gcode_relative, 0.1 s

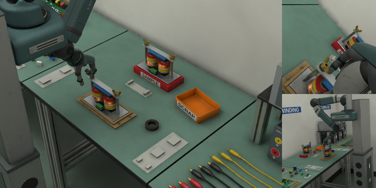R 285 71 137, 0 0 -100, 97 24 0, 27, tips 15 19 124, 14 79 126, 7 44 74. Base. Camera -419 -1095 1136, 50 60 -62, 76 -65 -1

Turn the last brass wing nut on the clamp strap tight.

G91 G1 X1.0 Y9.8 Z0.3 A0.0 B0.3 C2.0 S24.5
